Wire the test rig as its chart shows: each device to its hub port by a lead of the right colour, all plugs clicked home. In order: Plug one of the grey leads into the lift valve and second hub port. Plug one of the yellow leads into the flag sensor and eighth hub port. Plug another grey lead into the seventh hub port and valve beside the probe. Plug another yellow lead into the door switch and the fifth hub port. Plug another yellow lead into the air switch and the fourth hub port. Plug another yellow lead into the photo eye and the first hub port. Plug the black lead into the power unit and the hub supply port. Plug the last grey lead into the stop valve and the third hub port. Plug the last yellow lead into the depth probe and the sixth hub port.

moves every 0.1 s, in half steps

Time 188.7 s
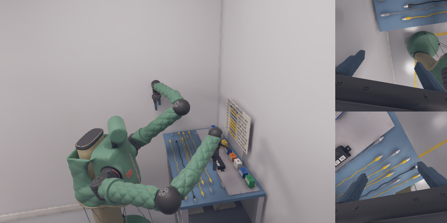C525 R559728528500600500476500403110e483693429 L464702709500600500476500403110e510653594

R496498498 L496498498
R496496498 L496496498
R498490499e507502505 L496490498e508506490
R498482499e507494505 L496482498e506498490
R496476498e507486505 L496476498e506490490
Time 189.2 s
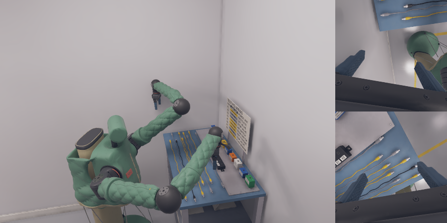C525 R559726528500600500476500403110e483692429 L464700708500600500476500403110e510652594

R496470498e507480503 L496470498e509486489
R496464498e507474503 L498464499e509480489
R498458499e507470505 L498458499e509474489
R498452499e507464505 L498450499e506470490
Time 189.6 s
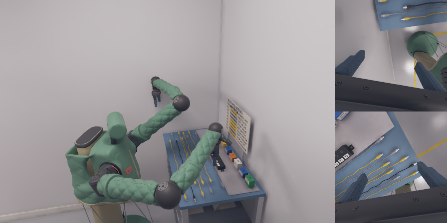C525 R559719528500600500476500403110e483685429 L464693709500600500476500403110e510645594

R496446498e507462505 L496444498e506468490
R496446498e507462505 L496446498e506468490
R496448498e507462505 L496448498e507468488
R498454499e507464505 L496454498e509470489
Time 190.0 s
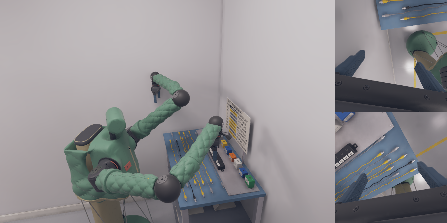C525 R559708528500600500476500403110e483675429 L464682709500600500476500403110e510636594

R498456499e507466503 L496456498e509472489
R498456499e507466503 L498456499e509472489
R496452498e507464505 L498452499e509470489
R496452498e507464505 L496452498e509470489
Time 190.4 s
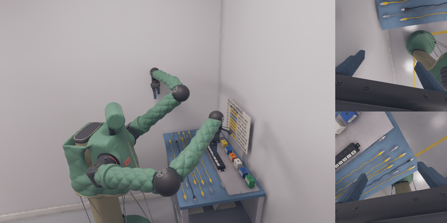C525 R559699528500600500476500403110e483667429 L464674709500600500476500403110e510627594

R496454498e507466503 L494454498e509470489
R496454498e507464503 L496454498e509470489
R496452498e507464505 L496452498e509468489
R496454498e507464505 L496454498e509470489
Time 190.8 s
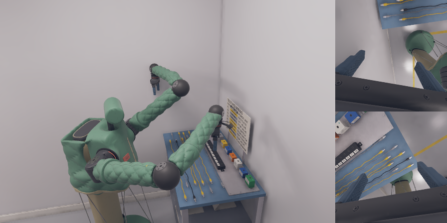C525 R559691528500600500476500403110e483658429 L464666709500600500476500403110e510618594

R496456498e507464505 L496454498e509470489
R496452498e507464505 L496452498e509470489
R496452498e507464505 L496452498e509470489
R498454499e507466505 L496454498e509470489
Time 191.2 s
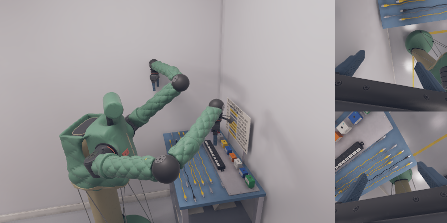C525 R559682528500600500476500403110e483648429 L464657709500600500476500403110e510609595

R497456497e507466505 L496456498e509470489
R497452497e507464505 L496452498e507470488
R496456498e507468505 L496456498e509474489
R496458498e509468506 L496456498e509474489
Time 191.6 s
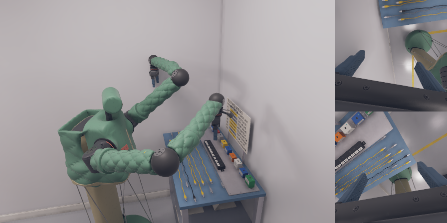C525 R559672528500600500476500403110e483639429 L464647709500600500476500403110e510600595

R496458498e509468506 L496458498e510474487
R496456498e509468506 L496456498e510472487
R496454498e509466506 L496454498e509472489
R496454498e509464506 L496454498e509472489
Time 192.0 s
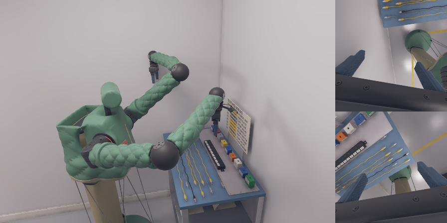C525 R559664528500600500476500403110e483631429 L464638709500600500476500403110e510591595

R496452498e509464506 L496454498e510472487
R496452498e509464506 L496452498e510470487
R496452498e509462506 L496450498e510470487
R496452498e509464506 L496452498e510470487
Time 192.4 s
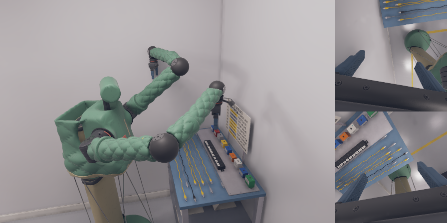C525 R559655528500600500476500403110e483622429 L464629709500600500476500403110e510582595

R496454498e509464506 L496454498e510470487
R498452499e509462506 L496452498e508468486
R496452498e509462506 L496450498e508470486
R496456498e509468506 L496456498e510474487
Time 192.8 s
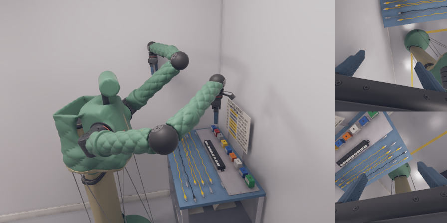C525 R559646528500600500476500403110e483612429 L464621709500600500476500403110e510573595

R496454498e509466506 L496454498e510474487
R496452498e509464506 L496452498e510472487
R496454498e509464506 L496454498e510472487
R496456498e509466506 L494456498e510472487
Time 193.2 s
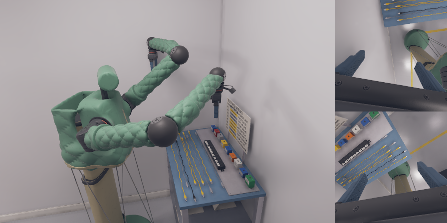C525 R559637528500600500476500403110e483603429 L464611709500600500476500403110e510564595

R496458498e509468506 L494458498e510474487
R496460498e509468504 L496460498e510474487
R496468498e509472504 L496466498e512478487
R496476498e509482504 L497474497e512488486
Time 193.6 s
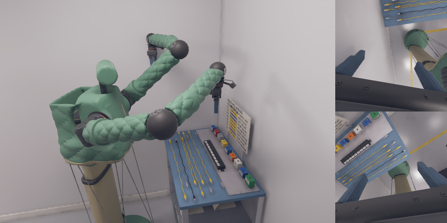C525 R559630528500600500476500403110e483595429 L464604709500600500476500403110e510555595

R496482498e509492506 L497480497e510498487
R496488498
hold
hold
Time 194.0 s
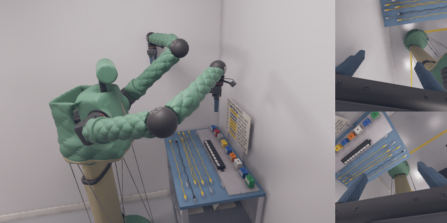C525 R559628528500600500476500403110e483593429 L464603708500600500476500403110e510553595

R494496498
hold
hold
R500504506505506504500 L502490501511504500500
R504516521513514510500 L511480505526508504500
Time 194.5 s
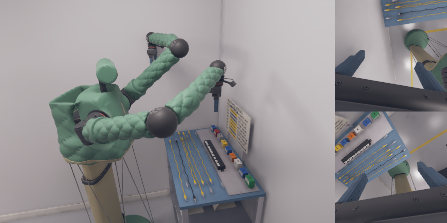C525 R559629529499600501475501403110e483594429 L464602709500600502475502403110e510554593

R513530538523522518500 L524466505542514508500
R518540551533530524500 L535454510556518512500e521578394
R522548558537534530500 L540444514563522515500e518586393
R521546560539536531500 L537436519565522520500e519594404
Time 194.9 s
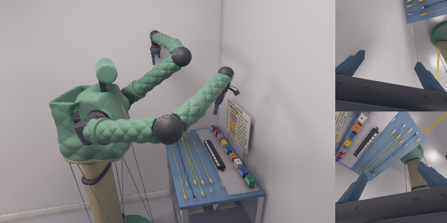C525 R563637539485596523456514412110e489605432 L471594711495593537463533413110e513565576

R519546566542536534500 L533430524563522526500e521598416
R520542568543536537500 L530424527559520530500e529604434
R521542571544536540500 L529418529557520534500e557636467
R522538567544536541500 L533416526553518539500e580668504
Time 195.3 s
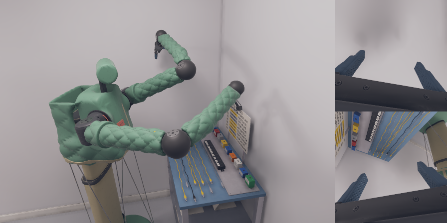C525 R568647552471579555430522432110e495623434 L479579716486566573442555440110e519583565

R524538564543536543500 L538412524550514542500e584676532
R525540560545534544500 L540408518547510545500e559644524
R523534555545532544500 L538404513543508548500e534604507
R518532546545530544500 L531402504539506548500e523582503
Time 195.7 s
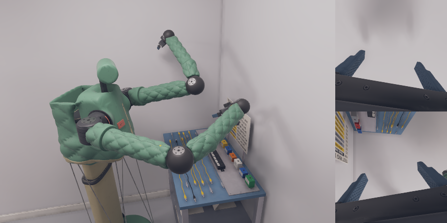C525 R573654563467552579412514454110e497645435 L487563719479537590423550461110e530607570

R515528536546530547500 L528398494538502550500e521580506
R514528529546528547500 L531398487535500551500e519578506
R515530521545528548500 L534404479535498551500e518578509
R516532515545528548500 L535406471534496550500
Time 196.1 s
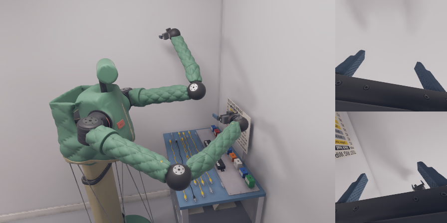C525 R577661571474514596403494475110e494669437 L494543718473505596408528472110e533617571

R513530505545528548500 L534412460534492548500
R508530497544526550500 L532416448532492548500
R503530486544526552500e446626511 L529420438532490548500
R497528475542526551500 L527420427531488545500
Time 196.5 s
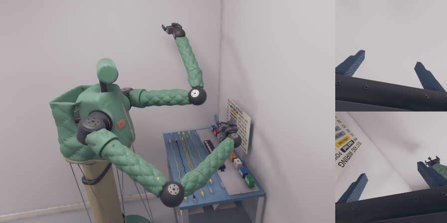C525 R580668572494479598407465487110e485695437 L502526709472474592404501471110e533625569

R495530465541526553500 L532424416531484545500
R493530458539524553500 L539430410530484544500
R492536449538522554500 L552434404531482545500
R491536442538522554500 L562438400530480542500
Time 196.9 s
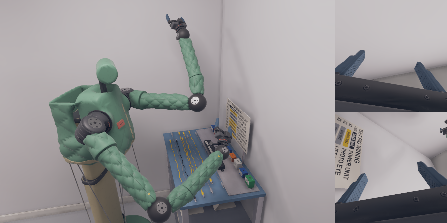C525 R580676563527455585428432487110e468718437 L512510689477443579413476457110e533635567

R488538439537520554500 L569444399529478540500
R486540438535518553500 L572450397528478537500
R484538438532516550500 L568458396527478535500
R480542433533514552500 L568462390528476533500
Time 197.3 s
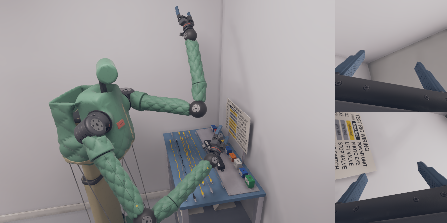C525 R578684550556453568456414476110e448737439 L527500667484424563429464439110e534648570

R477544428533514552500 L556466383527474528500
R476548426535512553500 L541470377530472527500
R475552423537512552500 L520480372531470524500
R474556420542514551500 L500492368530470521500
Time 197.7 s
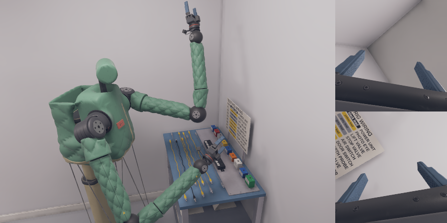C525 R574695534577464552487411457110e427751444 L537495642490411544450466420110e535660575

R477552430536512545500 L490508386526474517500
R482538449526510532500 L491520416519482512500
R490518470517506518500e474524537 L498520452512490507500
R497508492 L500510485506496502500
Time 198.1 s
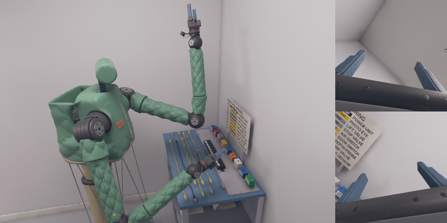C525 R570703523588475541505420440110e413761454 L537498622494405530465474410110e533670575

L498500504
hold
hold
R497494503
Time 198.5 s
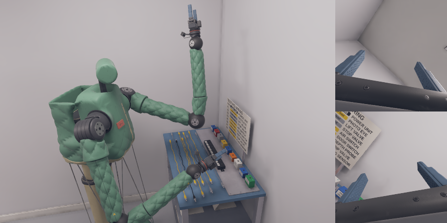C525 R570704522588475540505421439110e412762455 L537498622494405529466474410110e533671576

hold
R497492503 L492494503
R496492505 L490494504
R496492505
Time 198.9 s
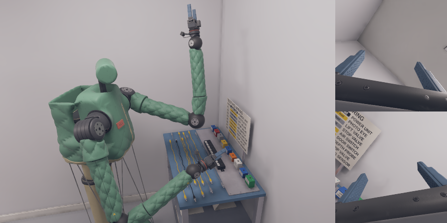C525 R570703523588475540505421439110e412762455 L536498622494405529466474410110e533670576

hold
L496496505
hold
R497498501 L496498498
R497502497501502503500 L490502472504500500500
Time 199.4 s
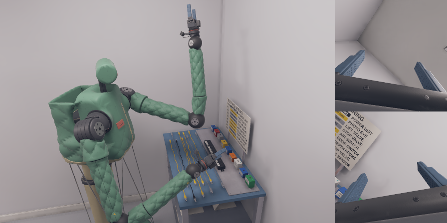C525 R570703523588475540505421440110e412762455 L536498622494405529466474410110e533670576

R495506491504502506500 L484508439512498498500
R491510485507502509500 L478514405519498497500
R490516481509504510500 L476518383521498496500
R490518481509504510500 L472520372523500496500
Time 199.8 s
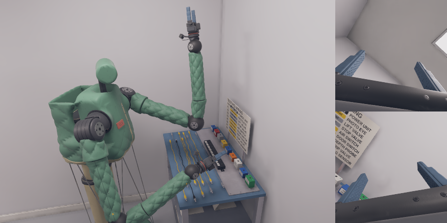C525 R569705520590478538508423437110e409764458 L534500608492402521466483407110e532677578

R491516479509504510500 L472522368524498495500
R491514479509504510500 L474522373525498493500
R490516481509504510500 L476524372525498493500
R490516483509504510500 L478524373523500492500
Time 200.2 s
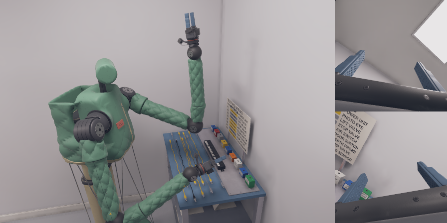C525 R567709515592483534512429431110e405766461 L528506577488401503467501406110e531684583

R490516483509504510500 L479524371523498490500
R491516479509504510500 L479524371523498490500e518502563
R491516479511504511500 L479526371524500488500e520492562
R490518481511504511500 L479526371522500487500e521484556
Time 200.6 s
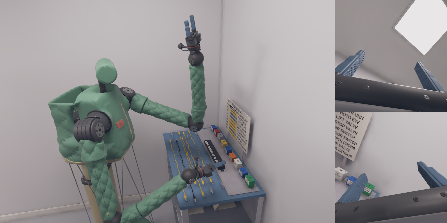C525 R566713511594487531515434427110e400768465 L525511553483402489468516407110e533685591

R490516481509504510500 L479528375523500486500e521474554
R489516480509504510500 L479530375525500486500e523464555
R489518480509506510500 L478532373528500485500
R489518480509506510500 L478534374528500485500
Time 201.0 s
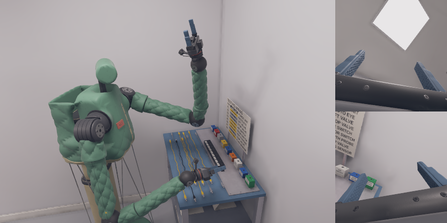C525 R564718506596493527518441421110e396769469 L521518523473408471471536412110e537678599

R489516478511504511500 L477538376529502486500
R487518478511504511500 L479544375531502487500
R487520478511506511500 L483544377533500488500
R487520478511506511500 L482546378531498489500
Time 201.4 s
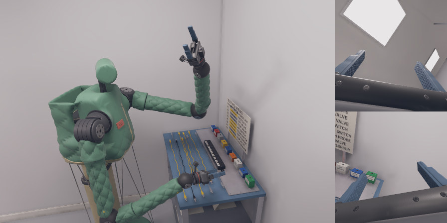C525 R562722501597498523519449416110e392771472 L518528496465419454474556422110e541665605

R487520480509504510500 L483548381530496490500
R487518478510504508500 L480550380527494492500
R489518478510504508500 L477548381525492493500
R489516480510504508500e497506523 L472550383521490496500
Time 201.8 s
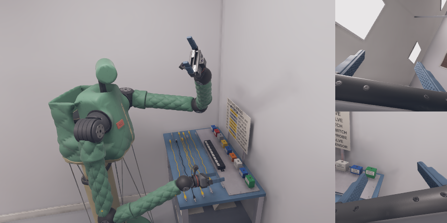C525 R560726496598503521520455413110e389771475 L515537474462430440479570431110e543654603

R486516481510506508500e497506523 L469554386519488497500
R485514483510504508500e498504516 L467566396515490500500
R487512484508504507500e501502509 L470572410512492503500
R490508487506504507500e504500506 L477568435509494506500
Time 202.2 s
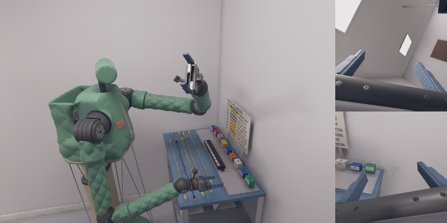C525 R557730491598508518519464409110e386773479 L509552448466438429485578440110e540656591

R494506493505502504500e505500504 L485554462504496506500
R496500498e508498501 L492530484
Re510500497
hold
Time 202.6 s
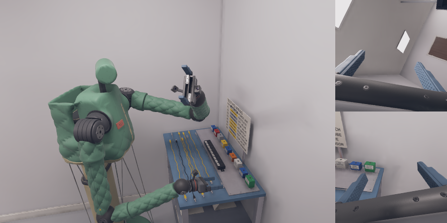C525 R557731490598509517519466408110e385773480 L508560442469439427484579441110e538663587

hold
hold
R497498501 L497498503
R497500501 L498500504
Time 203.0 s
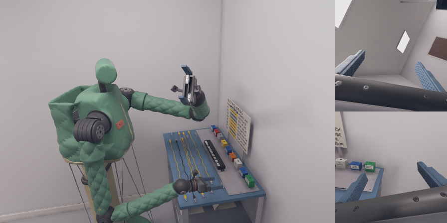C525 R556731490598509517519466408110e385773480 L507560443469439427484579441110e538663586

R500502500 L500500504
R499500502
hold
hold
hold
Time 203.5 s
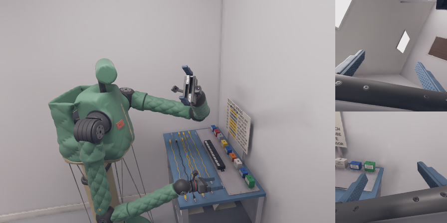C525 R557732490598509517519466408110e385773479 L508560443469439427484579441110e538663587

R497498501501500503500 L471510492508500497500
L444520479515500491500
R496498500501502503500 L419506465520500482500
R494500500503502503500 L408484454525500476500e514350503
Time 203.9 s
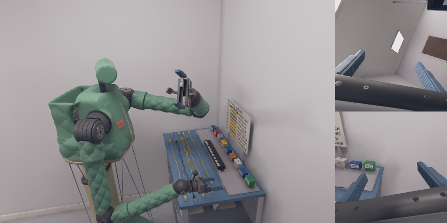C525 R556732489598511517519467408110e385773480 L499563438466447422488585448110e540653588

R494500498506502502500 L409472448526498474500e504318502
R494500498504502502500 L423474445526496474500e490318498
R494500498503500503500 L434478445525496476500e478324495
R494502498503500503500 L454530460516500487500e485430483
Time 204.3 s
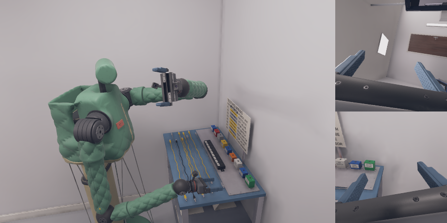C525 R555733489598512516519470407110e384773482 L483559426460469414505593464110e538617587

R494500498503502503500 L473584476507504499500e501552477
R498502499503502503500 L493618495500508511500
R500500500 L499612513494508515500
R499498502502500501500 L495600522489508517500
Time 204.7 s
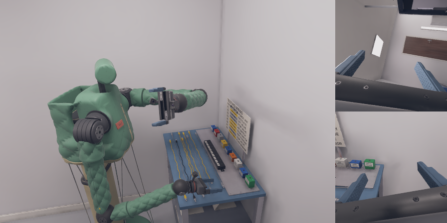C525 R555734488598514516519473406110e384773483 L480579423457468415500594465110e539637583

R495496502502500501500 L489588528486506518500
R491494501502500501500 L487580532486504518500
L491578537485500520500
R495498502502500501500 L500572543483498521500
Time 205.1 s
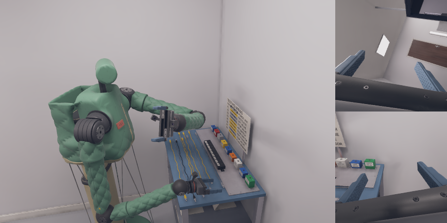C525 R554733487598514516519474405110e383773483 L479597429461455420487589456110e533675581

L507570546483498521500
R499500502 L515568549483496521500
L518562552485492522500
R497498501502500501500 L516564556484490524500
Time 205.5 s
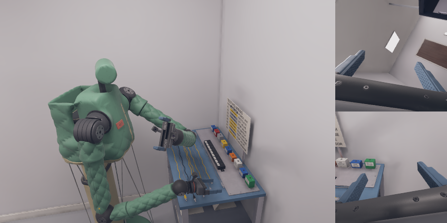C525 R554734487598515516519475405110e383773483 L481612438472441425476580446110e517712583

L517562559484488524500
R496498500 L523562561484486524500
R496498500499502502500 L528564565487484523500
R497498501501502503500 L531570568488482523500
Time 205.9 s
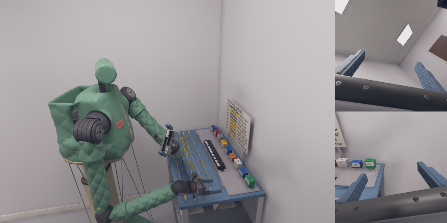C525 R554734487598515516519476405110e383773483 L486626450490430430469570435110e491742587

R498498504 L533574574490480524500
L536578577490478524500
R497498501 L535582579492478525500
R497498501502500501500 L533586583494476526500
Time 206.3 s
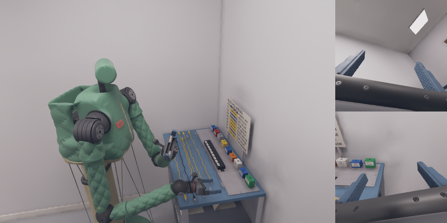C525 R554734487598516515519476405110e383774484 L493642466512426434468560427110e458763595

R496498500 L530588586497476524500
R497498501502500501500 L530596590498474525500
R497498501 L530594592501476524500
R497498501501502503500 L527596593501476524500
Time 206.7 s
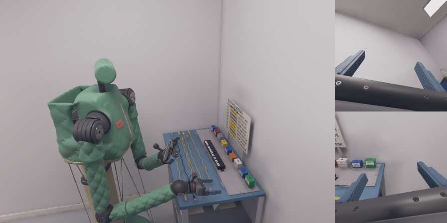C525 R553734486597516516519478404110e383774484 L500662483536430439472554421110e424773603

R497498501501502503500 L524594594501478524500
R497498501 L522592595502480522500
R496498498502500501500 L522592600504482523500
R494498498503500503500 L525588603502484522500
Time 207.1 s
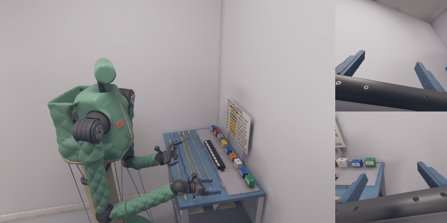C525 R553734486597517515519479404110e383774485 L504682503555438444475552418110e395774613

R494498500 L528582602500486522500
R496498500503502503500 L538576604498490521500
R494498500503502503500 L551570603495494522500
R494498500505502504500 L569558597492496520500
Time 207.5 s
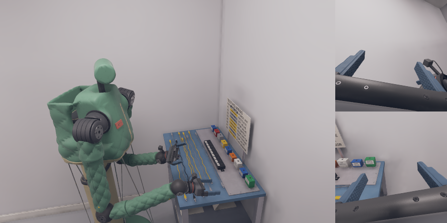C525 R552734485597519515518482403110e383774486 L512698523567447448473547416110e381772623

R491500496505502504500 L587552589489498521500
R489498495505504504500 L596558567493498527500
R486498497506504507500 L597576542500496532500
R486498497508504507500 L597590522509494541500
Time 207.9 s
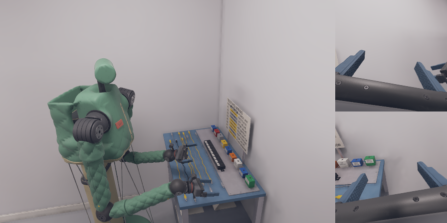C525 R550735484597522514517486403110e383774488 L528709537576456451467539414110e387773629

R485498494508506507500 L596596513516494550500
R483498493509508510500 L597588516519498560500
R484498496509508510500 L595574526517502565500
R486498498509508510500 L580554537509508568500
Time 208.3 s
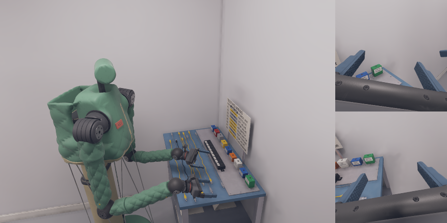C525 R547735483595528511513494401110e383775494 L551730541586497450453532418110e403775632

R486500498508508507500 L554536541499512571500
R486498498506508507500 L524518542492514563500
R486496497504506506500 L501502539491512548500
R488494497503504503500 L491494529492508529500
